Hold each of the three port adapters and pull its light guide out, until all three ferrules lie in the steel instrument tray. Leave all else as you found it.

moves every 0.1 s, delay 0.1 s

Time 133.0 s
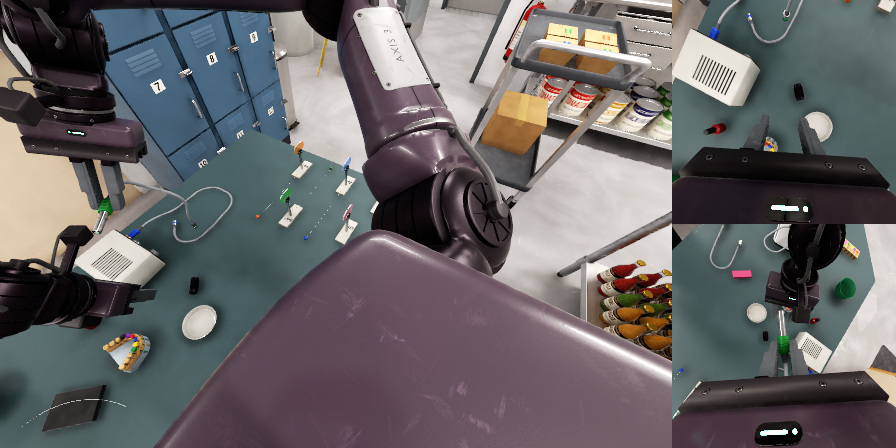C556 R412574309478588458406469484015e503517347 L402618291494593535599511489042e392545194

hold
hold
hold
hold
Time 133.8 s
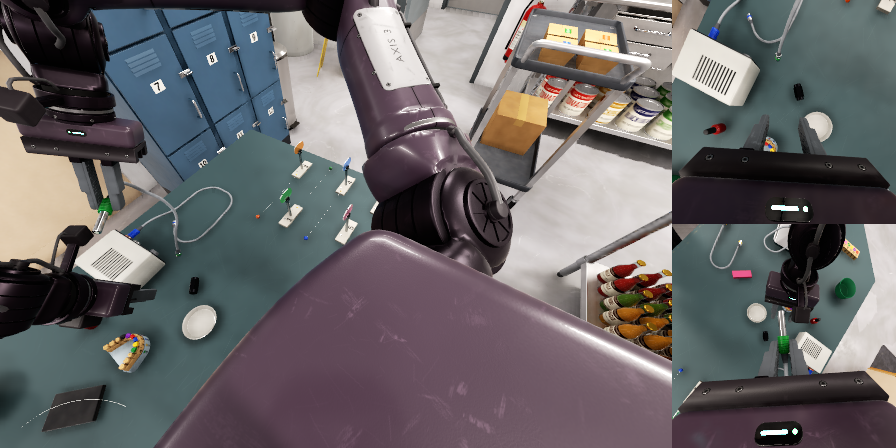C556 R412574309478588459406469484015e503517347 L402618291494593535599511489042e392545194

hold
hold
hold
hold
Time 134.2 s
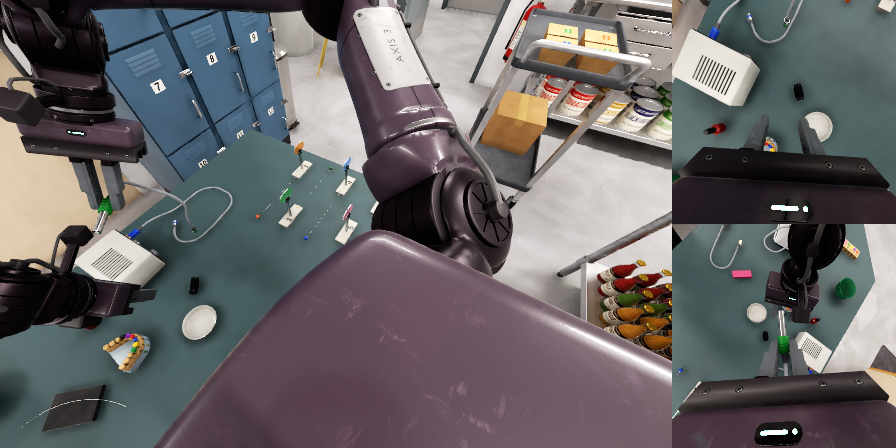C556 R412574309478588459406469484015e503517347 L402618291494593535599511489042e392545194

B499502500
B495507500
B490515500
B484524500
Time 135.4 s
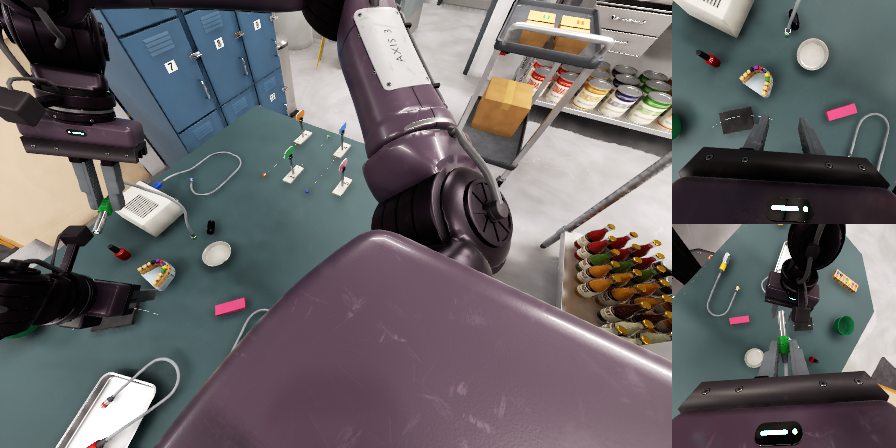C556 R412574309478588458406469484015e503517347 L402618291494593535599511489042e392545194

B465554500
B467550500
B470546499
B474540499
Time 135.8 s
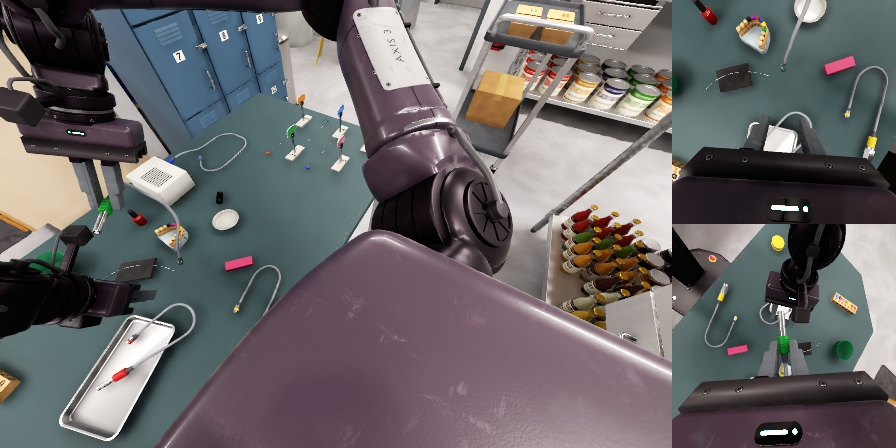C556 R412574310478588459406469484015e503517347 L402618291494593536599511489042e392545195

B478534500
B483526500
B488518500
B494509500
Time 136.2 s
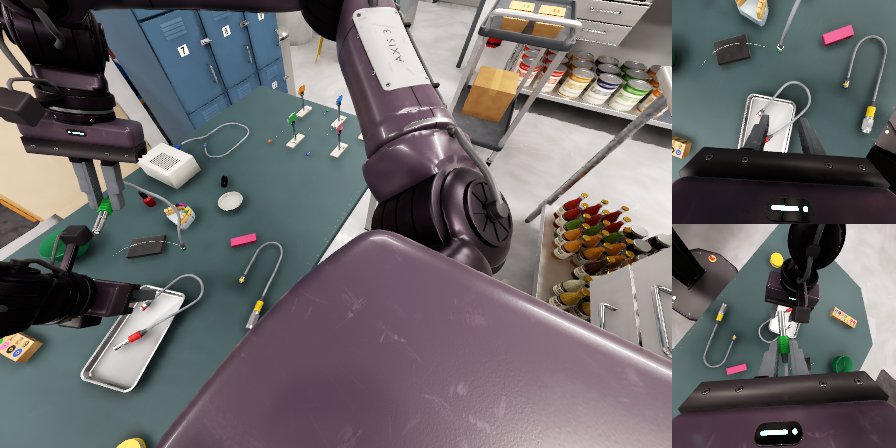C556 R412574310478589459406469484015e503517348 L402618291494593536599511489042e392545196

hold
hold
hold
hold
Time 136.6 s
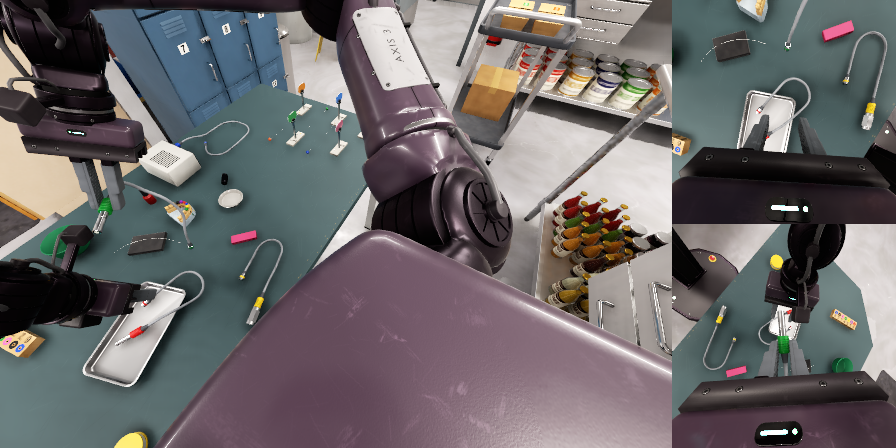C556 R412574309478588458406469484015e503517346 L402618290494593535599511489042e392545194

hold
hold
hold
hold
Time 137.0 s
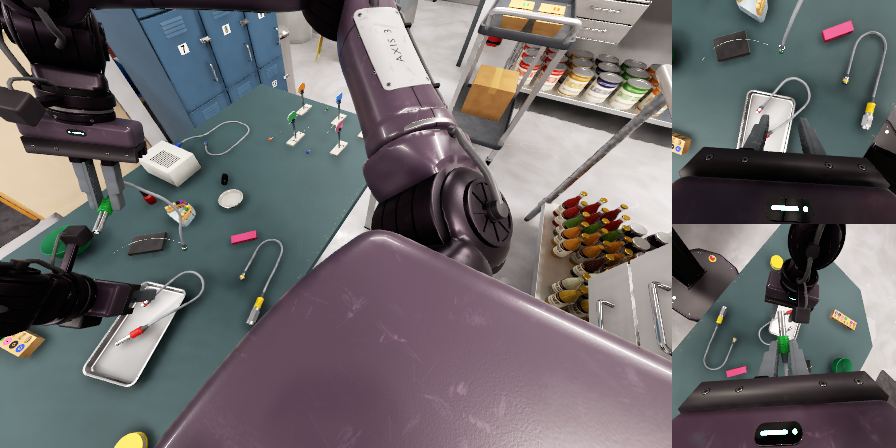C556 R412574309478588459406469484015e503517347 L402618291494593535599511489042e392545194

hold
hold
hold
hold
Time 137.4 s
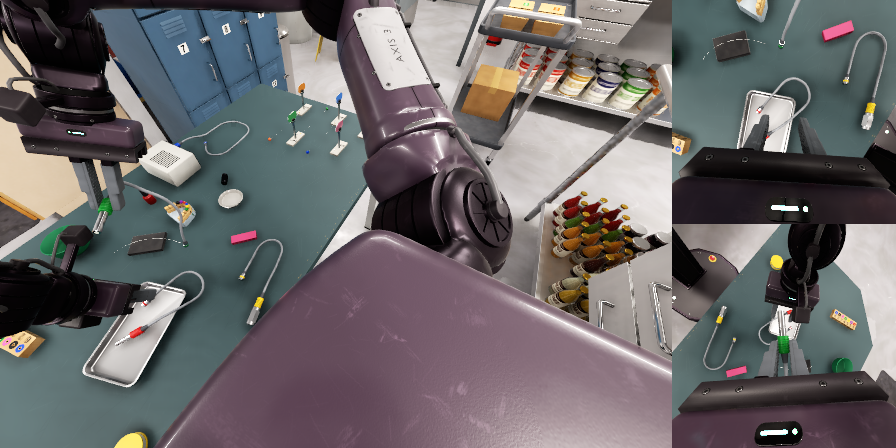C556 R412574309478588458406469484015e503517347 L402618291494593535599511489042e392545194

hold
R501499499
hold
hold
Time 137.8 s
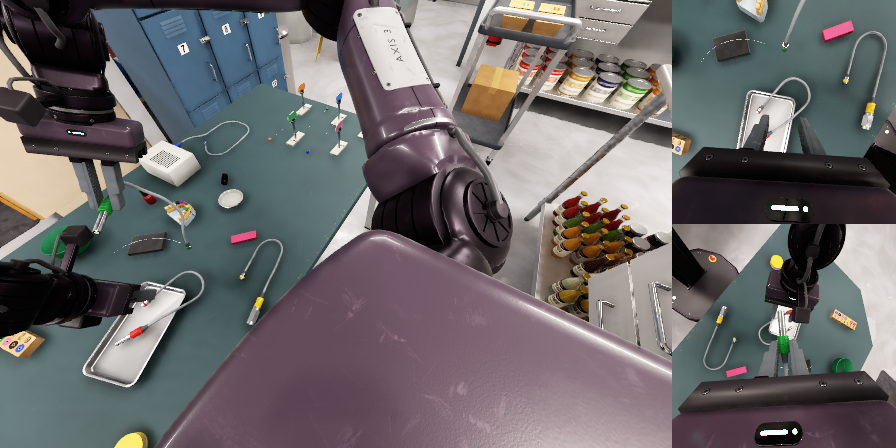C556 R412574309478588458406469484015e503517347 L402618291494593535599511489042e392545194

hold
hold
hold
hold
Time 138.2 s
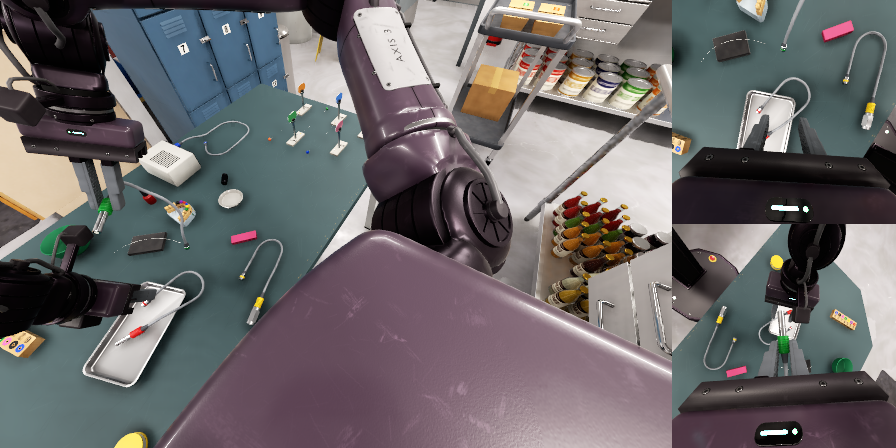C556 R412574309478588459406469484015e503517347 L402618291494593535599511489042e392545194

R499500499500502500500 L502496494
R497501499500504500500 L504493488500499500500
R494501500500508499500 L507487479500498500500
R490502501500512498500 L509482471500497500500
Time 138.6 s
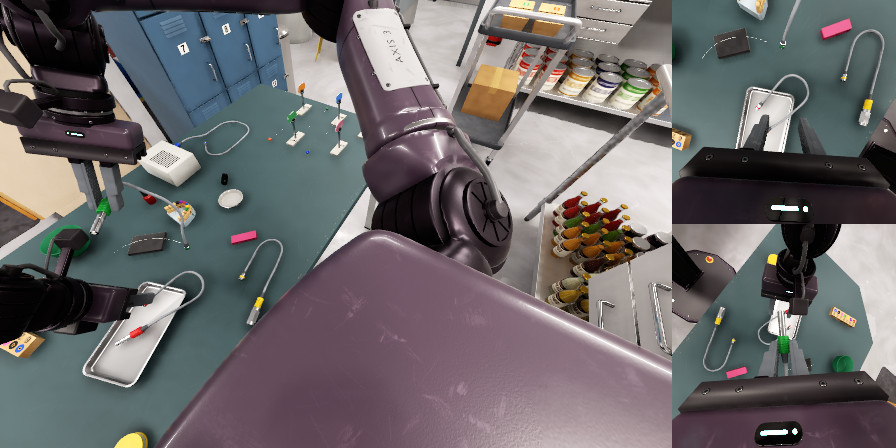C556 R411574309477588459406470488015e503518347 L403616287493593535599511490042e392545192

R487504501499515498500 L511479465500496500500
R485505501499517498500 L511479464500496499500e504481472
R485505501499518498500 L509483471499497499500e504480476
R485505502499518498500 L506488479499498500500
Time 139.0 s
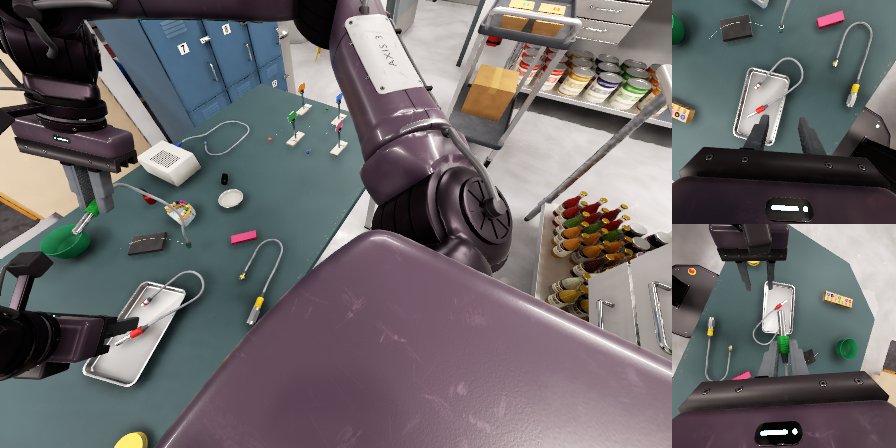C556 R404576311471589464404473511015e500519347 L407607273491593535599511496042e392540180

R485505503499518498500 L504494489
R485504503499518498500
R485505502500518498500
R485505502500518498500
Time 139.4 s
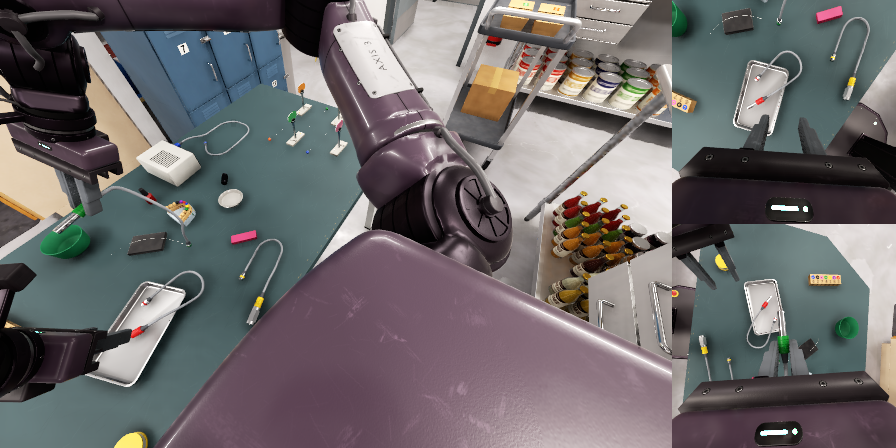C556 R397578312465589472410477537015e496521346 L408605269491593534599511497042e393537176

R486504502499518498500 L501499499
R487504502499517498500
R487506502499517498500e485500492
R488509502499517498500e485501492
